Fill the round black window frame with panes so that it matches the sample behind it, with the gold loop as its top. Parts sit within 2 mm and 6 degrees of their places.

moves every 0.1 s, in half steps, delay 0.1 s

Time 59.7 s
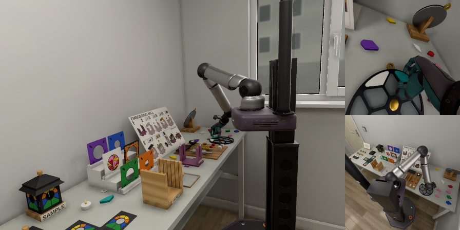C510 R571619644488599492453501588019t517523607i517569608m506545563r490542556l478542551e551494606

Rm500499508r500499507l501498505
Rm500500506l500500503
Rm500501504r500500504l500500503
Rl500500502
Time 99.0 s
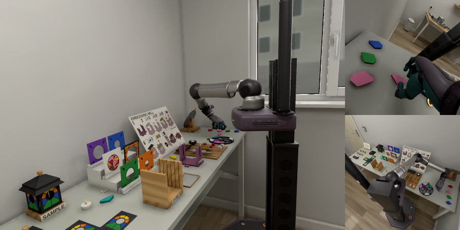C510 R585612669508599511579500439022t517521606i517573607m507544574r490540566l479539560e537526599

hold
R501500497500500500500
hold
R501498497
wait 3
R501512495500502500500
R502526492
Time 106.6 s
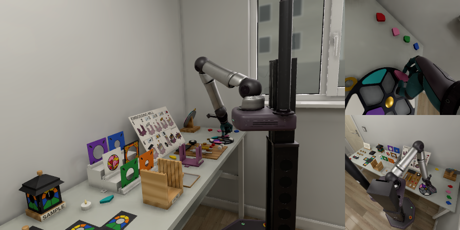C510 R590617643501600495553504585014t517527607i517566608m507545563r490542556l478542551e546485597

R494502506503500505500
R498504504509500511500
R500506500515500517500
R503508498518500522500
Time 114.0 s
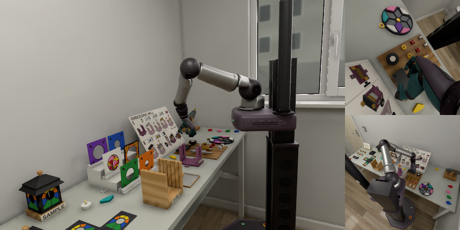C510 R512598598460591514591541492028t516518606i516577607m507544574r490540566l479539560e520492518

R419498409462540495500
R422498407463540492500
R425498405465540489500
R429498403467540488500
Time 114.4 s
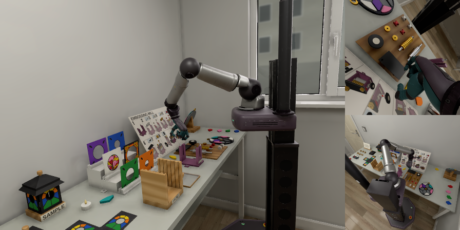C510 R499598583464593504587535465028t516518606i516577607m507544574r490540566l479539560e520491520

R432498401470542486500
R434498400473542486500
R436500396474544485500
R438502395477544486500
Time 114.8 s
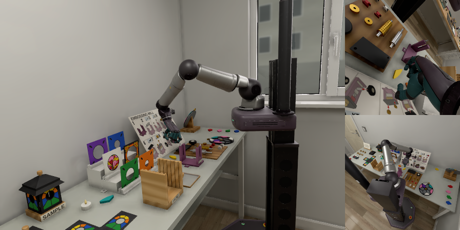C510 R489598568472596497579522443028t516518606i516577607m507544574r490540566l479539560e519493521

R438512395480544486500
R442522397483544484500
R447542406486544485500
R453558416487544487500
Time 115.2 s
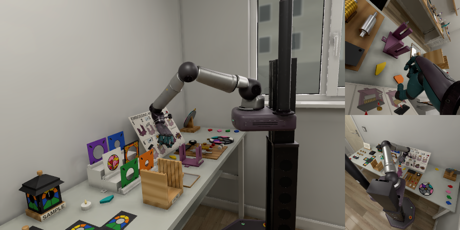C510 R479601552478597493564509424028t516518606i516577607m507544574r490540566l479539560e518496521

R468568440490544487500
R480564463493540488500
R492546484495530491500
R497526495
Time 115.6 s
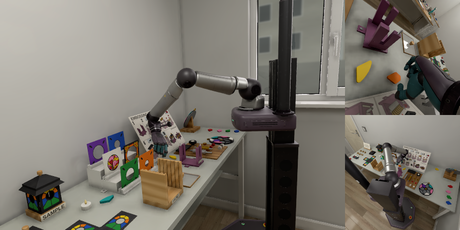C510 R474610542484598493546501411028t516518606i516577607m507544574r490540566l479539560e516503521

hold
hold
hold
hold
hold
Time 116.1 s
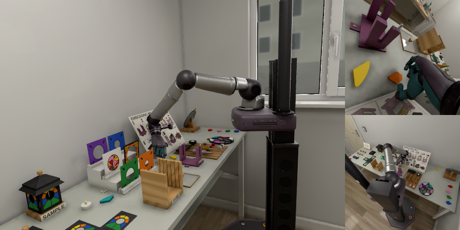C510 R474613542485599493542500409028t516518606i516577607m507544574r490540566l479539560e515505523

hold
R504498502
hold
hold
R502500503
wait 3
R503498501
hold
hold
R503504498
R502510496501500502500
R503516493
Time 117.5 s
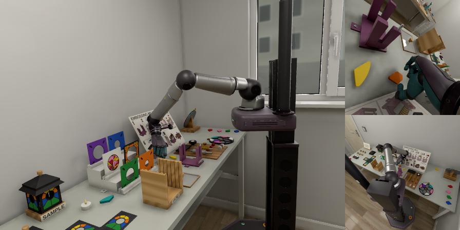C510 R474613542485599493542500409028t516518606i516577607m507544574r490540566l479539560e515505523

R503520493
R503522493
R502522496
R503520498
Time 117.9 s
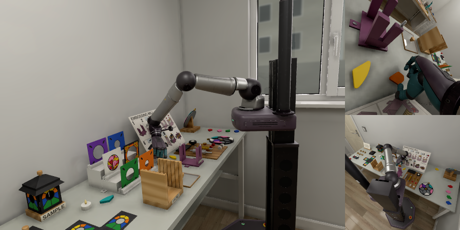C510 R474615541484599493542500409028t516518606i516577607m507544574r490540566l479539560e515507522

R503518501
R503516501
R501512502
hold
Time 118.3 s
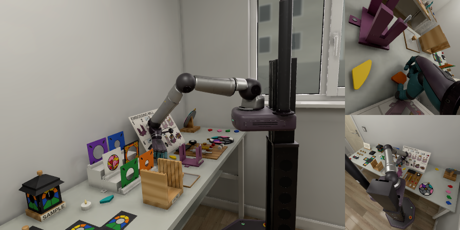C510 R474619540484599493542500409028t516518606i516577607m507544574r490540566l479539560e514509522

hold
hold
Rt501505500i501495500
hold
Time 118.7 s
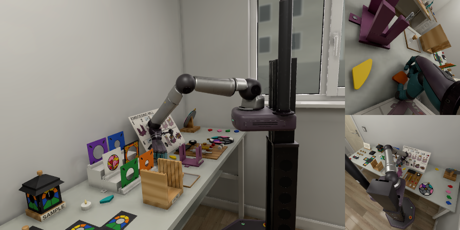C510 R474620540484599493542500409027t516518606i516576607m507544574r490540566l479539560e514510523

Ri501495500
Ri500495500
Rt500501500i500495500
Rt500498500i499500500
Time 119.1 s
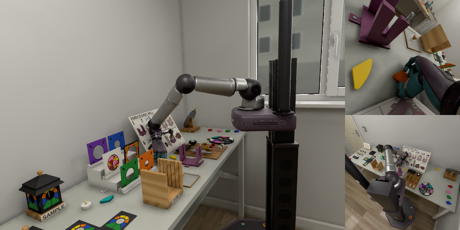C510 R474620540484598493542500409020t517522606i517570607m507544574r490540566l479539560e514510523

Rt500500499i500499499m500500499r500500499l500501499
Rt500502499i500498499m500500497r500500497l500500498
Rt500504499i501495499l501500497
Rm500500497r500500497l501500497
Rt500504499i501494499m500500497r500500497
